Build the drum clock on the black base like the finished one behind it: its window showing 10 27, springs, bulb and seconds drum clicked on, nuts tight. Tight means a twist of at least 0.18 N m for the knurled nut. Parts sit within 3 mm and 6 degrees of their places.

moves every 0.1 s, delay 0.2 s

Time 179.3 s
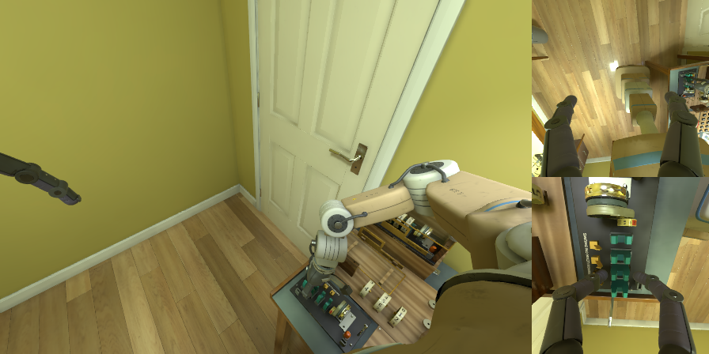C541 R543668322500600501423501437037t500473646i500527646e589570328 L421552293500600500587500550126t500575646i500426647e423482233 E470540

R543489491503501496500
R552494489503501495500
R556495489503502495500
R556495488503502495500
R554495489503501496500
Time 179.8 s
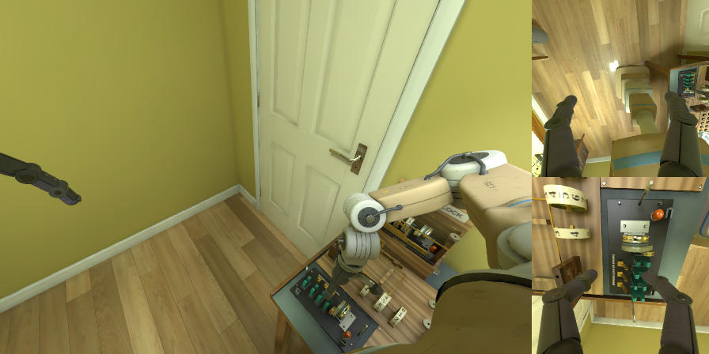C541 R563662319506600505422508438069t500457646i500543647e606562321 L421552293500600500587500550126t500575646i500426647e422482233 E470540

R548497490503501496500
R540499492503501496500
R526506494
R513511497502500499500
R505508498
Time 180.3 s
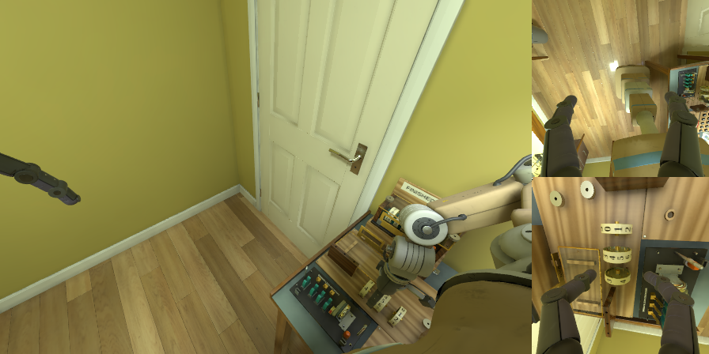C541 R589661315514599510421517441070t500456646i500543646e620553310 L420552293500600500587500550126t500575646i500426647e422482234 E470540

hold
hold
hold
hold
R499510499
R499521499500499500500
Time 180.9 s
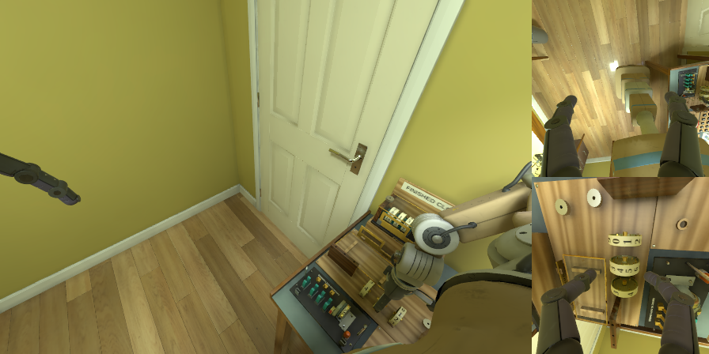C541 R591664314514598511421518441070t500456646i500543646e620554310 L421552293500600500587500550126t500575646i500426647e422482233 E470540

R500525498
R500523498499499500500
R500513499
hold
R500499499
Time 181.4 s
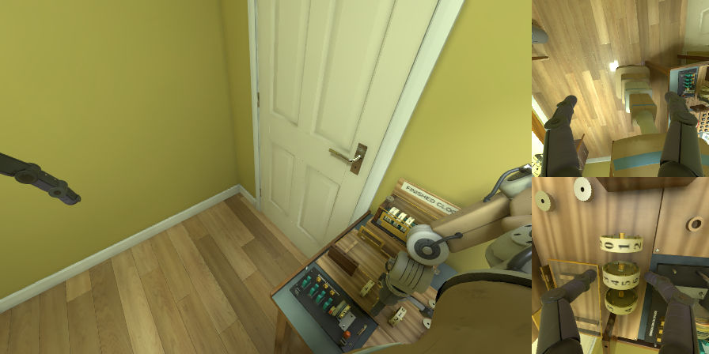C541 R591676314514599510422517440070t500456646i500543646e616561312 L421552293500600500587500550126t500575646i500426647e422482233 E470540

Rt500505500i500495500
hold
Rt500505500i500495500
Rt500505500i500495500
Rt500505500i500495500
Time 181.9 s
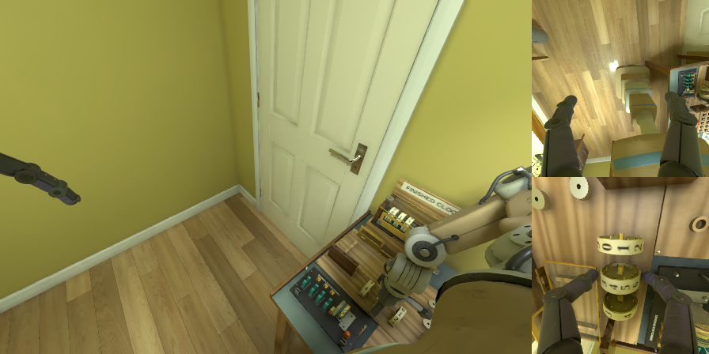C541 R591676314514598510422517440062t500461646i500539647e616561312 L421552293500600500587500550126t500575646i500426647e422482233 E470540

Rt500505500i500495500
Rt500501500i500499500
Rt500504499i500493499
Rt500509498i500485497
Rt500514497i500479495
hold
Rt500515497i500479496
Ri500480496
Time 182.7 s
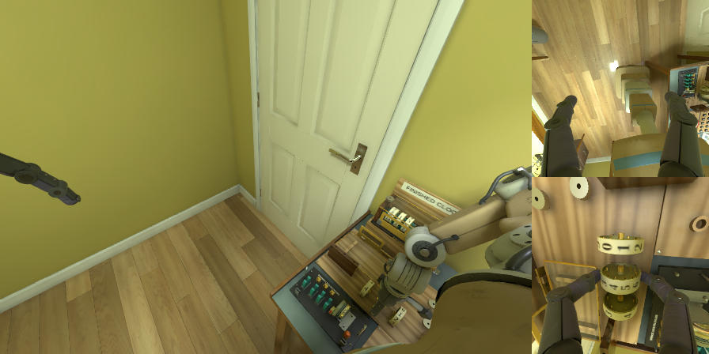C541 R591676314514598510422517440052t500465646i500534646e616561312 L421552293500600500587500550126t500575646i500426647e422482233 E470540

hold
Rt500514497
R499496498
R499487498
R499475499501500500500
R494463500502500500500
R485459501503500499500
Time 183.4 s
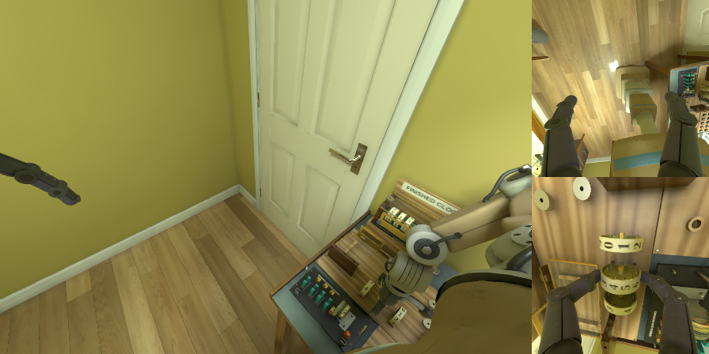C541 R591669314514598511422518440052t500466646i500535646e618558311 L421552293500600500587500550126t500575646i500426647e422482233 E470540

R470467503505500497500e481506520
R458481506508500496500
R453489509509500496500
R454496507509500497500e416525546
R456498506509500497500e393505547
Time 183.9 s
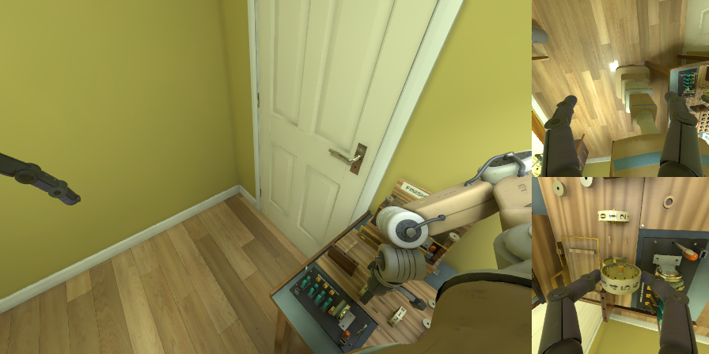C541 R575657317517596521423526442052t500466646i500535646e605563322 L420552293500600500587500550126t500575646i500426647e422482234 E470540

R457496509510500495500e380491535
R454496511511501494500e380488515
R452497510511501495500e394488495
R453499508510501496500e413489482
R461505506508500497500e435493478
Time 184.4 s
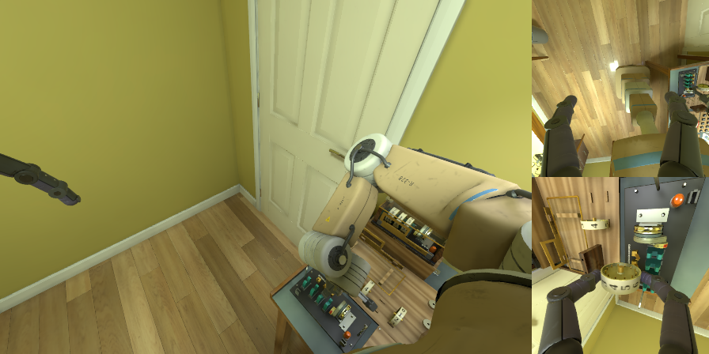C541 R551656322523590538425541448052t500466646i500535646e548562334 L421552293500600500587500550126t500575646i500426647e423482233 E470540

R476513503505500498500e462502482
R490515500e486508490
hold
R500501499
hold
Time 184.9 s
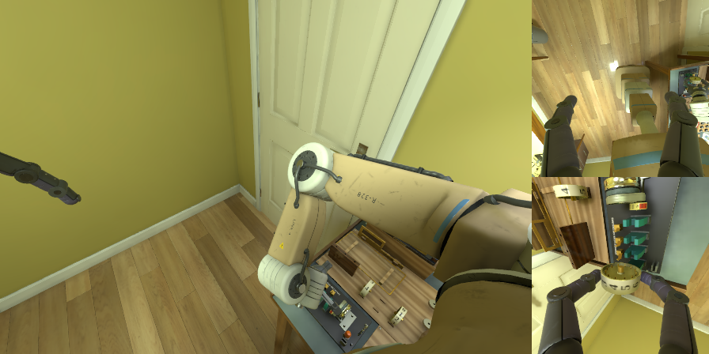C541 R540661325526585545426548452052t500466646i500535646e529562326 L421552293500600500587500550126t500575646i500426647e423482233 E470540

hold
hold
R501501498
R501503498
R502504498
R502504498
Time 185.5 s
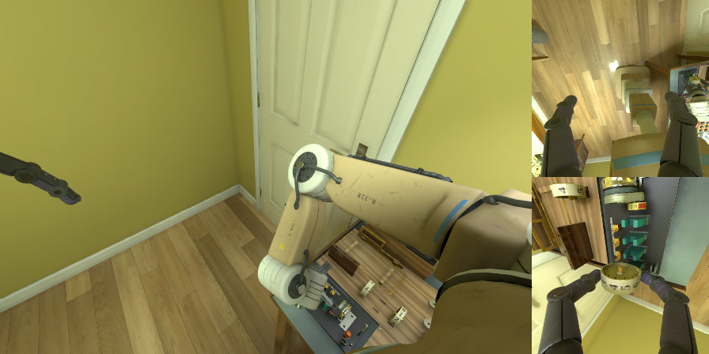C541 R540663324526586544426547452052t500466646i500535646e529563326 L421552293500600500587500550126t500575646i500426647e423482233 E470540

R502503498
R501503498500500499500
R499504500496500496500
R498503501493500494500
R497503502491500493500
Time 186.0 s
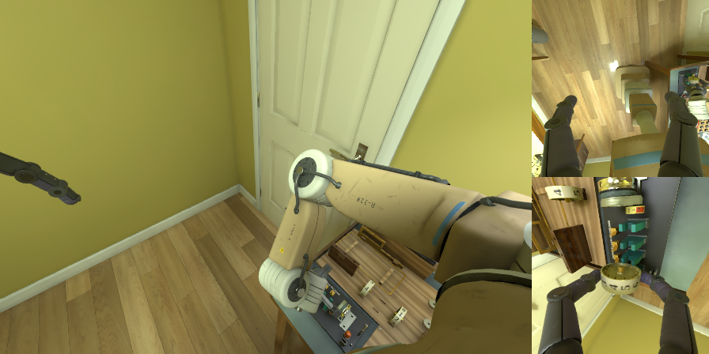C541 R540665324528586543427548451052t500466646i500535646e530565326 L421552293500600500587500550126t500575646i500426647e423482233 E470540

R497503503491500493500
R497503503492500494500
R499503500
R500504499
R501504499
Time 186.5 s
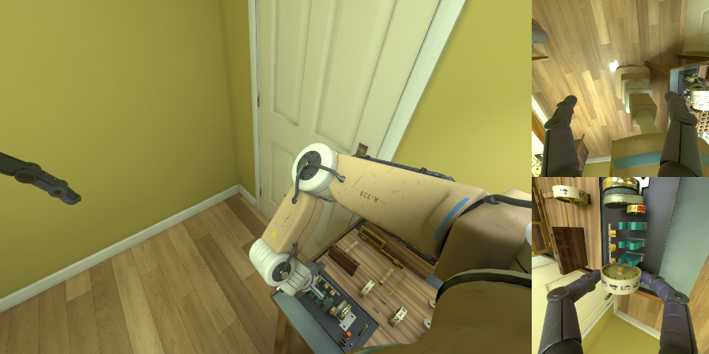C541 R539668325538587531433549444052t500466646i500535646e531563327 L421552293500600500587500550126t500575646i500426647e423482233 E470540

R501504499
R500504499e504507499
R500505499e505508499
R501505499e504507499
R501503499
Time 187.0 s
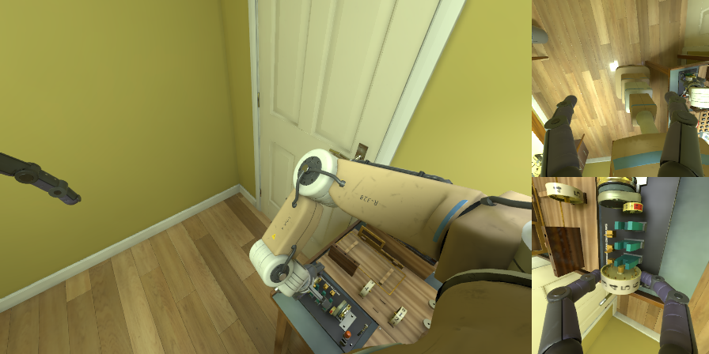C541 R539671325538587531433549444052t500466646i500535646e532567326 L421552293500600500587500550126t500575646i500426647e423482233 E470540

R500501499
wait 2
R501498499
hold
R501499499
hold
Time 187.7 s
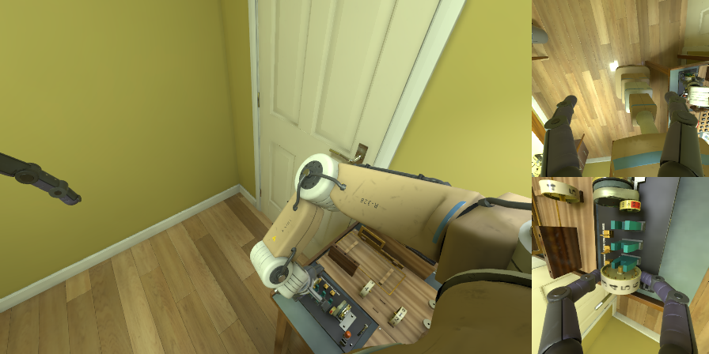C541 R539672325537587531432549445052t500466646i500535646e533568326 L421552293500600500587500550126t500575646i500426647e423482233 E470540

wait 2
Rt500507499i500489499
Rt500501500i500499500
Rt500498500i500502500
Rt500496500i500504500
Rt500493500i500505500
Ri500505500
Rt500497500i500503500
Ri500501500
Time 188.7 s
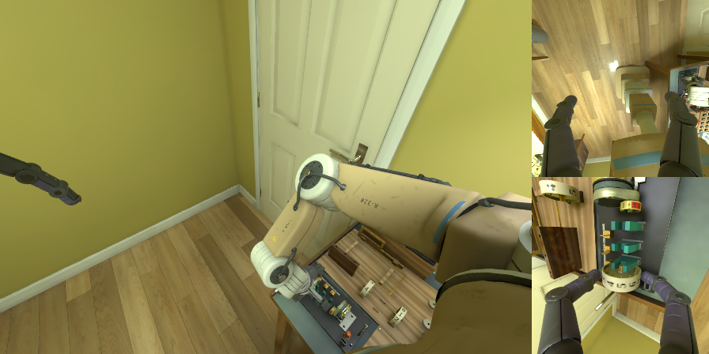C541 R539672325537587531432549445063t500460646i500540647e533568326 L421552293500600500587500550126t500575646i500426647e423482233 E470540

R500496498
R499493497
R498492497
hold
hold
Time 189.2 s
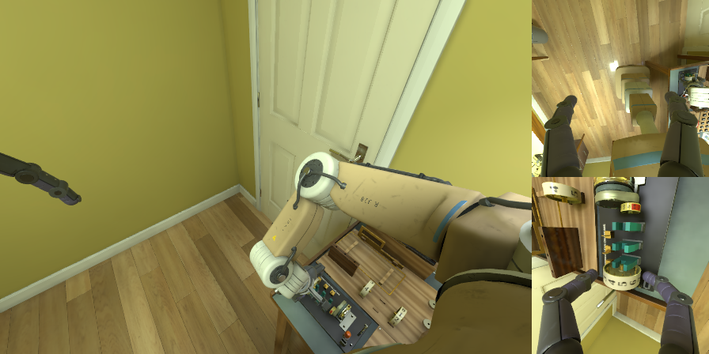C541 R539671325537587531432549444066t500458646i500541647e533567326 L421552293500600500587500550126t500575646i500426647e423482233 E470540

hold
hold
R491491492495500506500
R482483485491499511500
R479485482490499513500e523485515
R480493482491500512500e524497510
